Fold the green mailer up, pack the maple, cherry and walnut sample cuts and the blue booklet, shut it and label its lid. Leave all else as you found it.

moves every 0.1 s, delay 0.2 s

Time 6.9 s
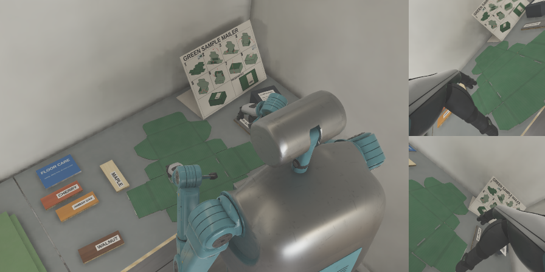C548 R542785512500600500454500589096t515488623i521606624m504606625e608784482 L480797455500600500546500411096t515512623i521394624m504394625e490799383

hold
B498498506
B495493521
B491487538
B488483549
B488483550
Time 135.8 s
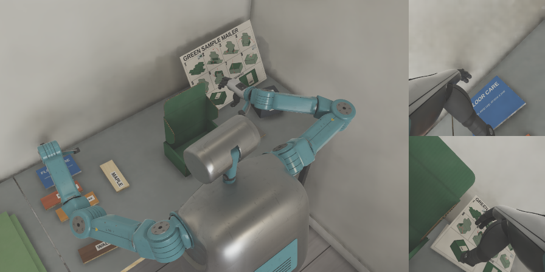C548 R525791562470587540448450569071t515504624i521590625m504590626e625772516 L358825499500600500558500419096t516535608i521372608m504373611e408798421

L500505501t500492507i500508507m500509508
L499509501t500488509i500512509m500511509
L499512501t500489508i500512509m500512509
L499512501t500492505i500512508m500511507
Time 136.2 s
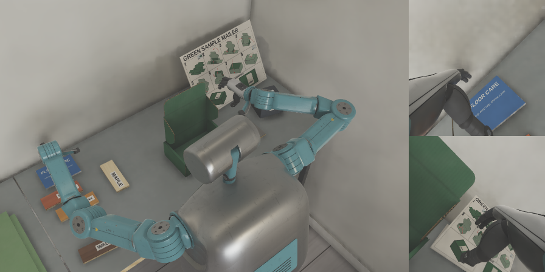C548 R525791562470587540448450569071t515504624i521590625m504590626e625772516 L358825500500600500558500419096t515533609i521374610m504374612e408798422

L499512502i500504503m500505503
L498511502t500497502i500505503m500504502
L498510502500499500500t500496502
L498509501t500499501i500502501m500501501
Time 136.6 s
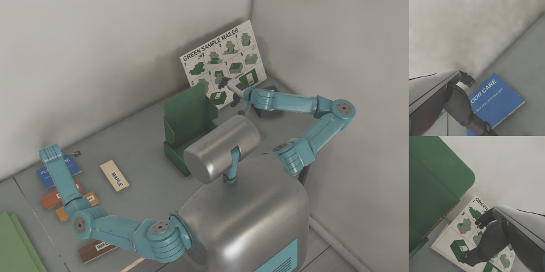C548 R525791562470587540448450569071t515504624i521590625m504590626e625772516 L357830500500600500558500418096t515522618i521387620m504387622e409799422

L498508501t500500499i500505502m500503501
L497507502t500501499i500500501m500500501
L498506502t500497501i501500500m500499500
L500504501t500493503i500503500m500501500
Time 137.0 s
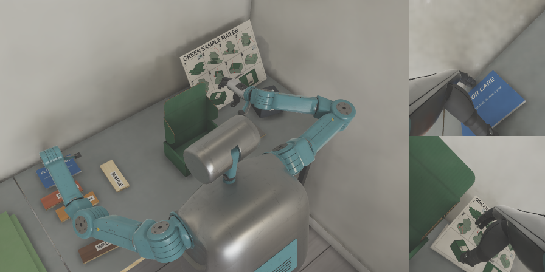C548 R525791562470587540448450569071t515504624i521590625m504590626e625772516 L357834501500600500559500419096t515519619i521391622m504389623e410800423

Lt500498502i500499500m500500499
Lt501500500i500501500m500501500
Lt501502500i500498499m500499500
Lt500497502i500507502m500503502
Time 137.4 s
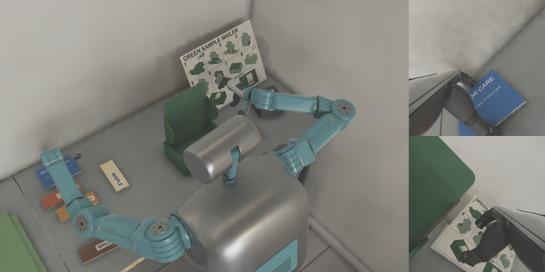C548 R525791562470587540448450569071t515504624i521590625m504590626e625772516 L356836501500600500559500419096t515515621i521392623m504390623e410800423

Lm500504502
Lt500495502i500501500m500505502
Lt500499500m500505501
L500502499
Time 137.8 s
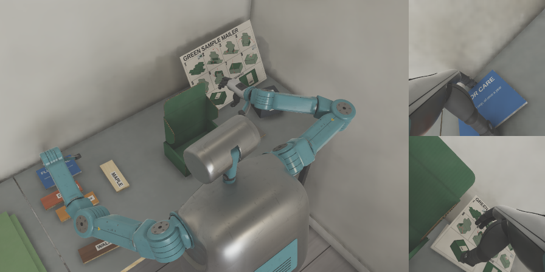C548 R525791562470587540448450569071t515504624i521590625m504590626e625772516 L356836501500600500559500419096t515516622i521397625m504391624e410800423

Lt500493502i500502500m500501500
Lt500487504i500505501m500501500
Lt500483505i500507502m500503501
hold
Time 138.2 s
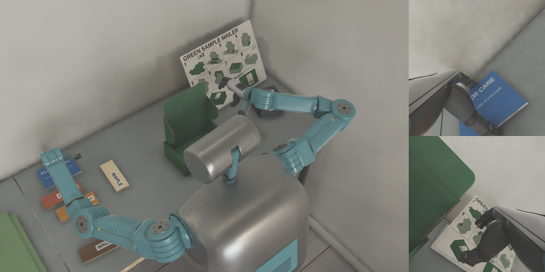C548 R525791562470587540448450569071t515504624i521590625m504590626e625772516 L356836501499600501559501419096t515516622i521398625m504393624e410801423

hold
hold
Lt500487503
L503503504t500488503i499506502
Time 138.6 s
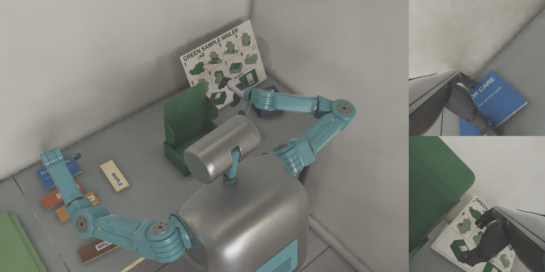C548 R525791562470587540448450569071t515504624i521590625m504590626e625772516 L356836501500600500559500419096t515513623i521398625m504394625e410800423

L510503510500499500500t500489503
L520503518t501487503i499509502
L527502522500499500500m501502500
L532502526t503486504i500512503m501503501
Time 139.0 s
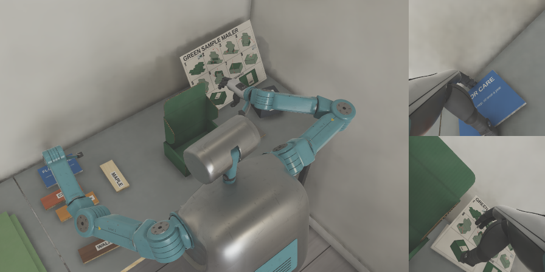C548 R525791562470587540448450569071t515504624i521590625m504590626e625772516 L360836505499600500560501420096t513512623i521397625m504395625e412801425

L535502528t503490503i500508502m500502501
L537502530t503493502i500506501m500500501
L538503530t504490503i499508502m500501500
L538503530500499499500
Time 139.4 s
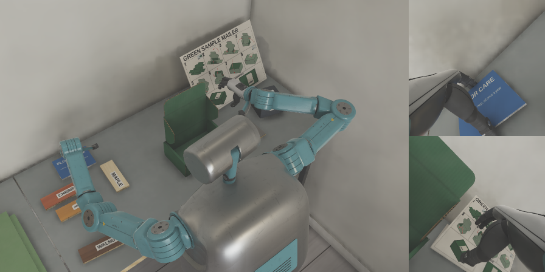C548 R525791562470587540448450569071t515504624i521590625m504590626e625772516 L372835514499600500560501420096t513512623i521397625m504395625e415803429

L538503530t503488503i499511503m501502500
L538503529
L538503529t502488503
L537503528t502487504m501502501
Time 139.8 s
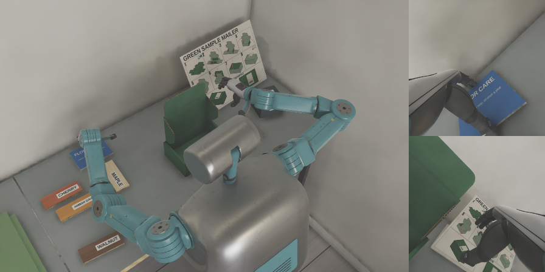C548 R525791562470587540448450569071t515504624i521590625m504590626e625772516 L387836526499600500561500421096t515512623i521397625m503395625e421803438

L536503526t502491503i499507502m501501501
L535503522i499509502
L533503520t502490503i499508502
L531503514i500509502e513498509
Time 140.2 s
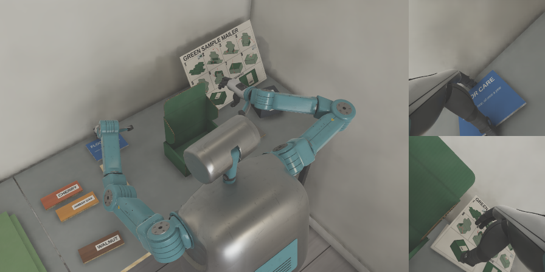C548 R525791562470587540448450569071t515504624i521590625m504590626e625772516 L402835537499600500561500421096t514512623i521397625m503395625e429802446

L530503506t502491503i500507502
L528503496t503492502i500507502m501501500
L526503487t503494502i500507502
L524503480t502493502i499509502m500501500
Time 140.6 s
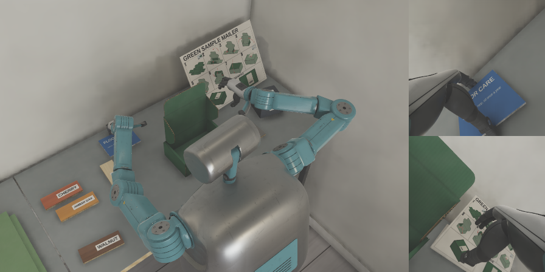C548 R525791562470587540448450569071t515504624i521590625m504590626e625771516 L414835541499600500561501421096t514512623i521396625m504394625e435801450

L523503475i499507502
L522503472t500493502
L522503471t500490503i500510503m500502501
L517502477t500493502i500508502m500502500
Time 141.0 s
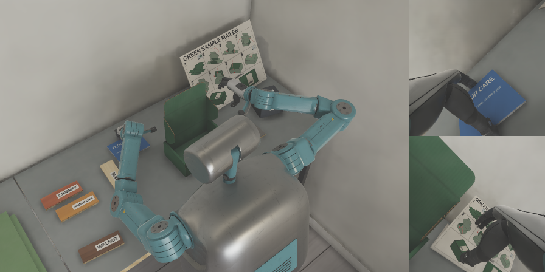C548 R525791562470587540448450569071t515504624i521590625m504590626e625771516 L424836532499600501561501421096t516512623i520396625m504394625e434810444

L509502488t500492502i500509502
Lt500488503i500512503m500503500
Lt500487503
Li500513503m500503501
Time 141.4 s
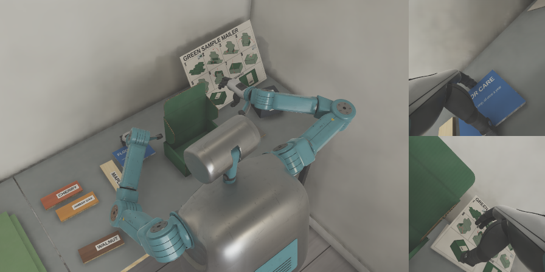C548 R525791562470587540448450569071t515504624i521590625m504590626e625771516 L429836525500600501561501421096t515513623i521397625m504395625e433816439

R500499500 L500503500
R500497500 Lt501491503i499509503m500502501e499498498
R500495500 L501504500t501493502i499507502m500500501
R500493500e500495499 Lt501495502i500505502m500499500e502494496
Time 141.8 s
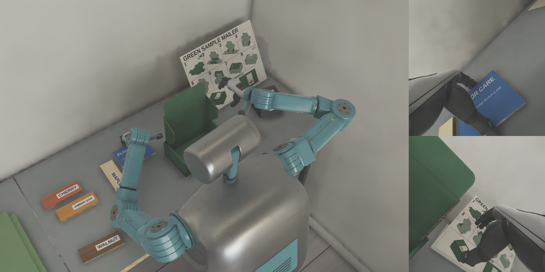C548 R525791562470587540448450569071t515504624i521590625m504590626e625771516 L429835525499600501561501421096t515512623i521398625m504396625e433816439

R500490500e500493499 Lt501491503i500509502m500501500e504491495
R500487500e500492499 Lt501486504i500512503m501502500e505489494
R500487500e499493500 L500505499t501485504m500502500e506489494
R500484500e499492499 Lt501486504i500510503m500502501e506488493
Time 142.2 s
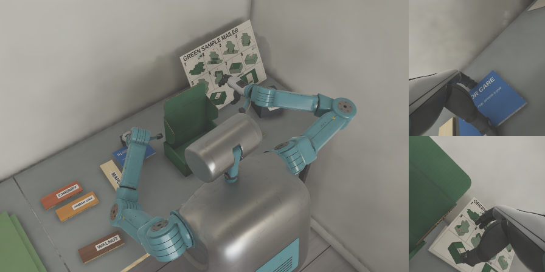C548 R525787562470587540448450569071t515504624i521590625m504590626e625769515 L429835525499600501561501421096t515514623i521398625m504396625e434813437

R500483500e499491499 Lt501487504i500508502e507486493
R500481500e498490499 Lt500489503m500501500e508484494
R500479501e498489499 Lt500490503i500507502e508483494
R500479500e498488499 Le509483494
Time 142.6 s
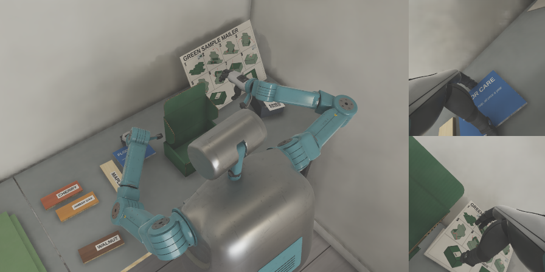C548 R526780562470587540448450569071t515504624i521590625m504590626e624766515 L429835525499600501561501421096t515513623i521398626m504397626e436808435

R499479500e497488499 Lt501486503i499510502e509482495
R500478500e497488499 Lt501486504m500502501e509481496
R499477500e497488499 Lt500487503e509481497
R500478501e497488499 Le509481497
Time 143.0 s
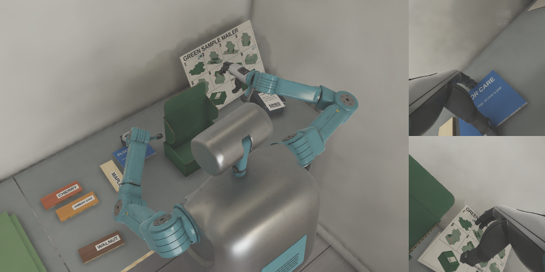C548 R526771562470587540448450569071t515504624i521590625m504590626e623761515 L429835525500600500561501421096t515513623i521398625m504396625e440800433

R499479501e497488499 Lt500488503i500509502e509480498
R499480501e497487499 Le510479499
R499480501e498486498 Le511478500
R500482501e498486498 L500504499e511477501
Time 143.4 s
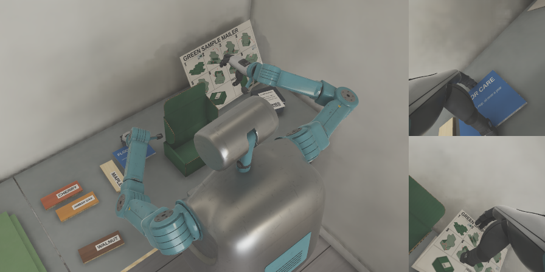C548 R525761562470587540448450569071t515504624i521590625m504590626e622756515 L429835525499600501561501421096t515513623i521398625m504397626e443791432

R500484500e499486497 Le511478502
R499485500e498489498 Le509481503
R499487501e497492499 Li500510502e508484503
R500489501e498494499 Le506487503
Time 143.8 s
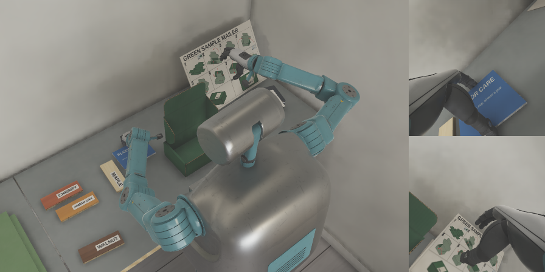C548 R525754562470587540448450569071t515504624i521590625m504590626e621750514 L429835525499600501561501421096t515513623i521398625m504396626e448781432

R500491501e498496499 L500503499e505489502
R499494500e498498500 Le504492502
Re498500500
R499499500
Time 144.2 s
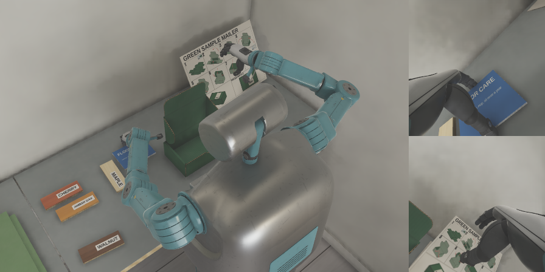C548 R525749562470587540448450569071t515504624i521590625m504590626e620747514 L429835525499600501561501421096t515513623i521398625m504396626e450775433

hold
hold
hold
Re498504500
Re491515500
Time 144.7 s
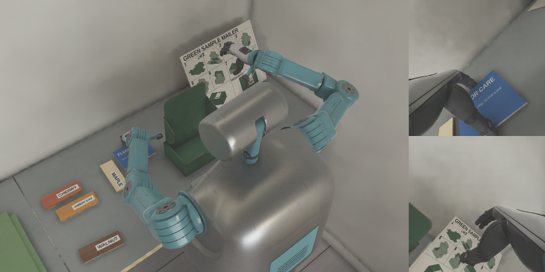C548 R525749562470587540448450569071t515504624i521590625m504590626e619747514 L429835525499600501561501421096t515513623i521398625m504397626e451775433

Re485528499
Re479535498
R500500501e475537497 Lt501489503
R500500501e471536496
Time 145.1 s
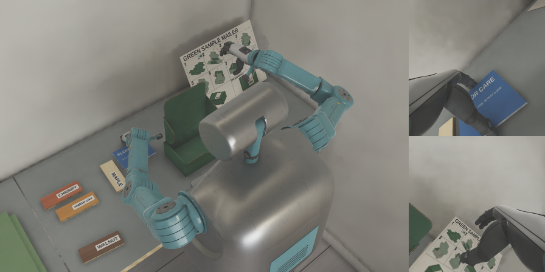C548 R525749562470587540448450569071t515504624i521590625m504590626e616753514 L429835525499600501561501421096t515513623i521398625m504397626e451774433

Re467534495
Re464532494
Re461529493
Re459526492
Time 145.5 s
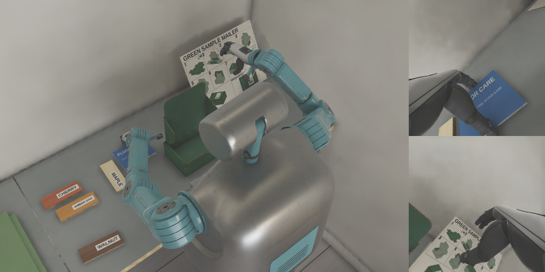C548 R525749562470586540448450569071t515504624i521590625m504590626e605769512 L429835525499600501561501421096t515513623i521398625m504397626e451774433

Re457522491 Lm499501500
Re456518490
R500500500e456514490
Re469508493 Lt501489503
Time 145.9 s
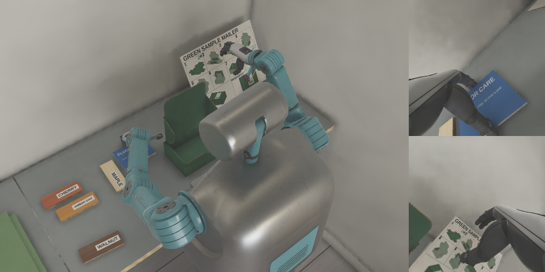C548 R525749562469586540448450569071t515504624i521590625m504590626e588780509 L429835525499600501561501421096t515513623i521398625m504397625e451774433

Li499509502
hold
Lt501490503m500501501
hold
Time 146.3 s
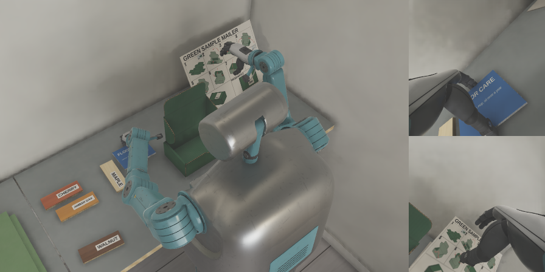C548 R525749562470586540448450569071t515504624i521590625m504590626e575784506 L429835525499600501561501420096t515513623i521398625m504396625e451774433

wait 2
L499503498 B500498500
L497503498 B499497500
R500501501499500500500 L496503497 B499496500
L496503496 B499495500
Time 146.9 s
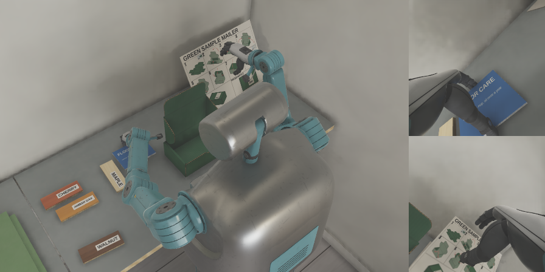C548 R525749562470586540448450569071t515504624i521590625m504590626e575784506 L429835525499600501561501420096t515513623i521398625m504396626e451774433

L495503496 B500493500
L494503495 B500492500
L493503495 B499492501
L492503495 B498491501
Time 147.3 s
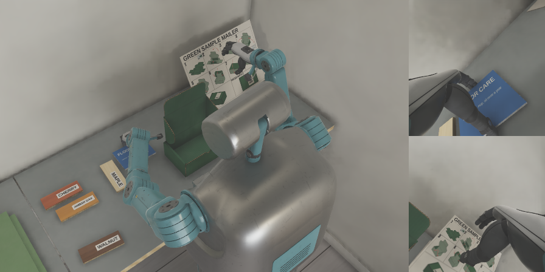C548 R528749564470587540448450569071t515504624i521590625m504590626e578784508 L429835525499600501561501421096t515513623i521398625m504396626e452775434

L491503494 B499490500
L490503493 B499488500
L489503493 B499487500
L489503493 B498487501
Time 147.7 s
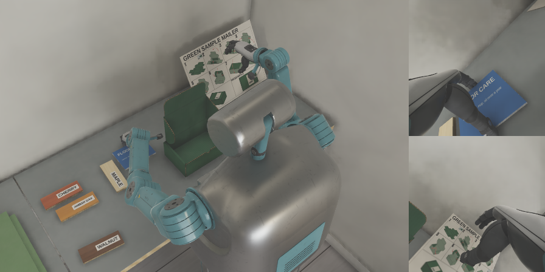C548 R531749565470587540448450569071t515504624i521590625m504590626e581784509 L429835525499600501561501421096t515513623i521398625m504396626e453775434

L488503493 B498487501
L488503492 B498486500
L487503491 B498485500
L487503491 B498484501
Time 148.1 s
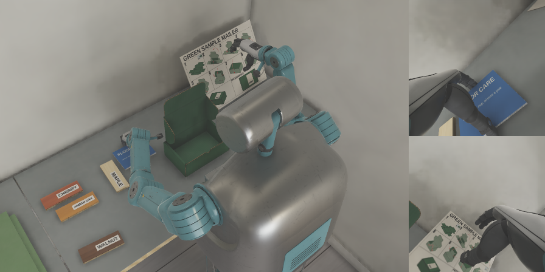C548 R535749568470587540448450569071t515504624i521590625m504590626e585784512 L429835525499600501561501421096t515513623i521398625m504396626e455776434

R500500500 L487503491 B498484501
L486503491 B498484500
L486503491 B498484500
L486503491 B498483501
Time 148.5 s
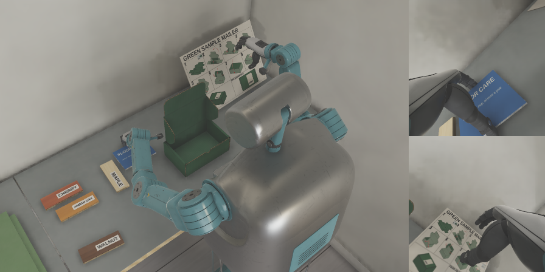C548 R541749572470587539448450569071t515504624i521590625m504590626e591784516 L429835525499600501561501421096t515513623i521398625m504396626e458776434

L486503491 B498483501
L486503490 B498483501
L486503490 B498483500
L486503491 B498483500
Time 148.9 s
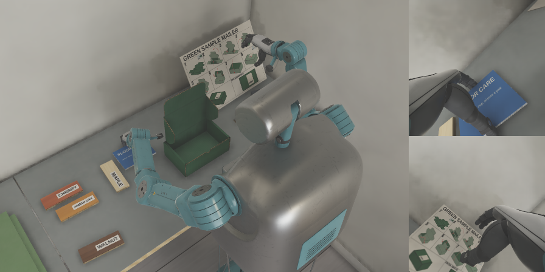C548 R547749575470587539447450569071t515504624i521590625m504590626e597784519 L429835525499600500561501421096t515513623i521398625m504396626e462776436

L486503491 B499484500
L487503491t500489503m501502500 B499484501
L487503492 B498484501
L487503492 B498484501
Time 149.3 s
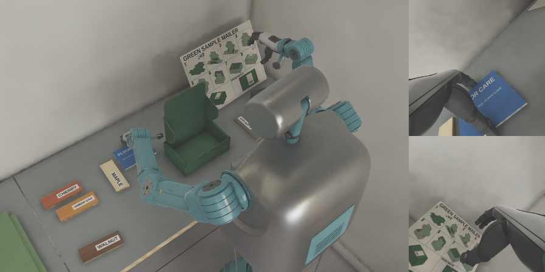C548 R553749579470587539447450569071t515504624i521590625m504590626e603784523 L429835525499600500561501421096t515513623i521398625m503396626e466776437

L488503492 B498485500
L488503492t501491503 B498486500
L489503492500501500500 B498487500
L490503493 B499487501
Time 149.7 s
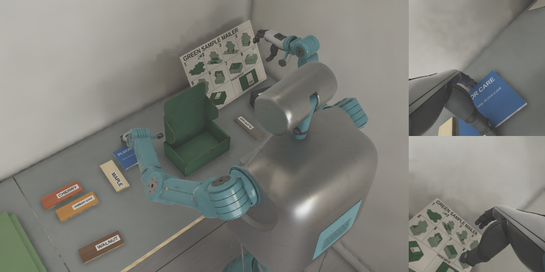C548 R559749583470587539447450569071t515504624i521590625m504590626e609784527 L429835525499600500562501421096t514513623i521398625m504396625e469775439

L490503493t501492503i500507502m501501501 B499488501
L491503494t501494502i500505501m500500501 B499489500
L491503494i500503501m500499500 B499490500
L492503495i500505501 B499491500
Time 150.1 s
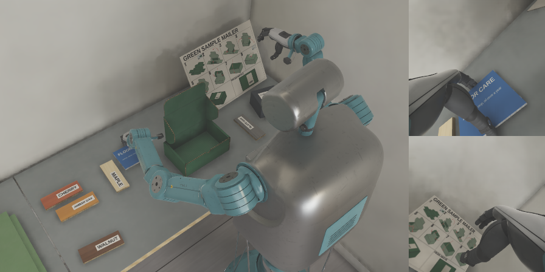C548 R563749586469587539447450569071t515504624i521590625m504590626e614784530 L430835525499600500561501421096t514514622i521398625m504396625e472774440

L493503496t502489503i500508502m501501500 B499492501
L494503496t502487504i500509503m500502501 B499493500
L495503496 B499494500
L496503497i499509502 B499495500
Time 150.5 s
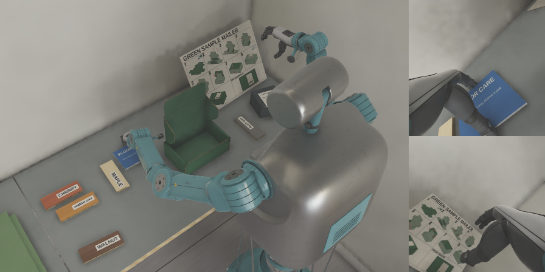C548 R567749588469587539447450569071t515504624i521590625m504590626e617784532 L430836525499600501561501421096t514514622i521398625m504396625e475774441

L497503498i499510502 B499496500
L498503499
Lt501489503i500508502m501502500
Lt501491503i500507502
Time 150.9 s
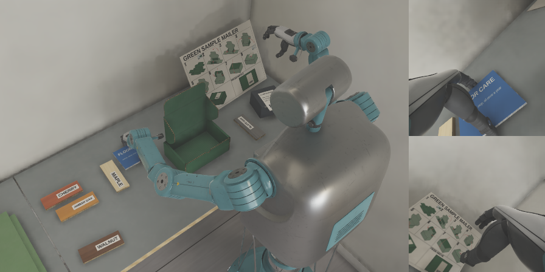C548 R569749589469587539447450569071t515504624i521590625m504590626e619784533 L430835525499600500561501421096t515513623i521398625m504396626e476773442

Lt501492503m500501500
Lt501491503i499508502
Lt501492503i499506502
Lt501489503i499509502
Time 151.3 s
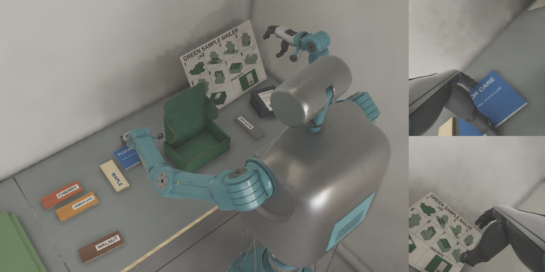C548 R569749589469587539447450569071t515504624i521590625m504590626e619784533 L430835525499600500561501421096t515513623i521398625m504396625e476773442

Lt501487504i500510503m500502501
Lt502489504i500508502
Li500507502m500501500
Lt502490503
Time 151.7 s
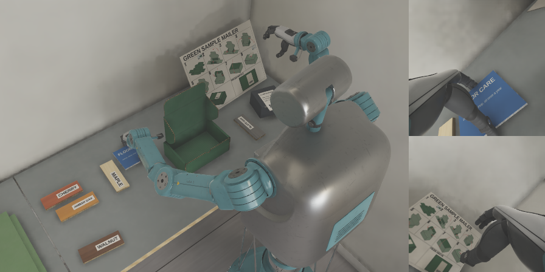C548 R569749589469587539447450569071t515504624i521590625m504590626e619784533 L430835525499600501561501421096t515513622i521399626m504397626e476773442

Lt501491503m500501500
L501501499
L506501491
L514502481t501490503
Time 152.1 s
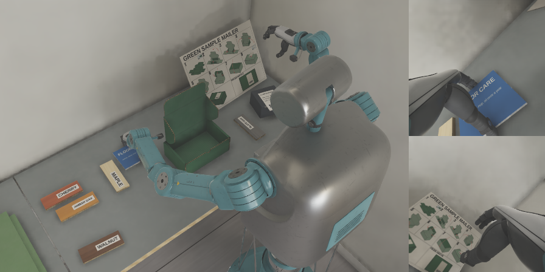C548 R569749589469587539447450569071t515504624i521590625m504590626e619784533 L430835525499600501561501421096t515513623i521398626m504396626e476773442

L520503472499501499500t501489503i499509502
L524503467t501488503i499510502m500502500
L527503465
L528502464
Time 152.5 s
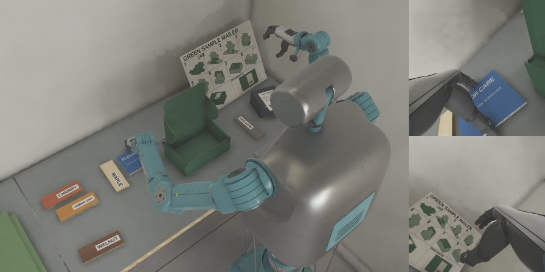C548 R569749589469587539447450569071t515504624i521590625m504590626e619784533 L436835517499600500560501420096t515512623i521397625m504396626e475778432

L528502463
L528502463t501490503i500509503
L528502464t500493502i500507502m500501500
L528502464t500492502i500508502
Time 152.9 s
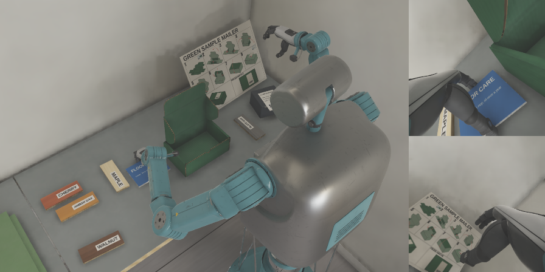C548 R569749589469587539447450569071t515504624i521590625m504590626e619784533 L447835502499600500560501420096t515513623i521398625m504396625e475784413

L527502463t500490503i500511503m500502501e503497460
L525502461t500489503m500503501
L521502459t500488503i499512503m500504501
L517503458t500487503
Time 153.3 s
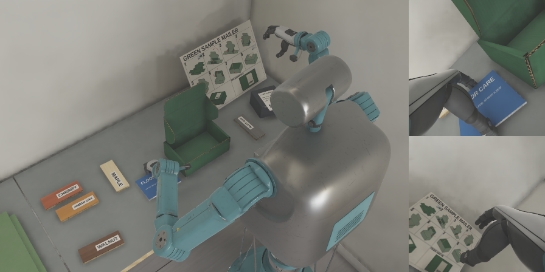C548 R569749589469587539447450569071t515504624i521590625m504590626e619784533 L458835487499600500560501420096t515513623i521397625m504396626e477785396

L513503456
L512503455
L511503455
L510503455t501489503i500509502m500502500
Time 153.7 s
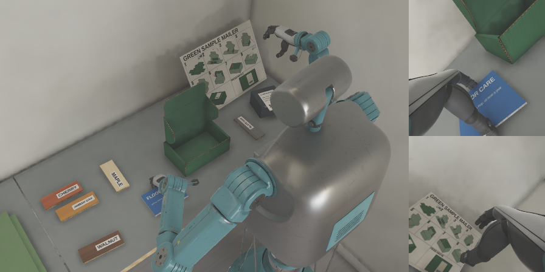C548 R569749589469587539447450569071t515504624i521590625m504590626e619784533 L464835470499600501560501420096t515513623i521398625m504397626e478780379

L510503457t501492502i500507502m500501500
L510503461t500494502i500506502m500499500e497465474
L509503466t500489503i500508502m500501500
L509503471t500486504i499511503m500503501
